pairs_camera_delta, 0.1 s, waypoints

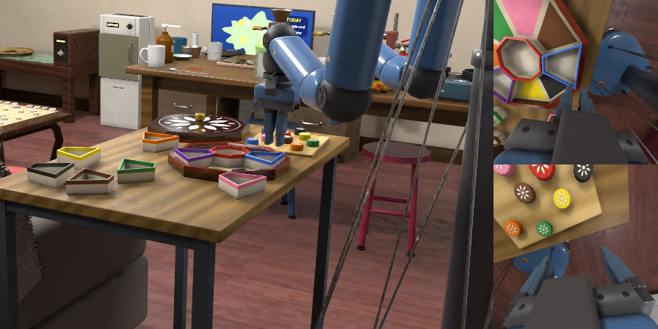R 258 -128 2028, -5 96 26, 50 -20 84, 94. L 63 -57 1710, -5 96 27, 91 16 -38, 16. Base. Camera 480, 5 -96 -26

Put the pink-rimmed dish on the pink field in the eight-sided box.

R: position x=+0 y=+0 z=+0 rotation rx=+0.1 ry=+0.0 rz=+0.0 | L: position x=-31 y=+22 z=-90 rotation rx=-0.5 ry=+4.4 rz=+1.2
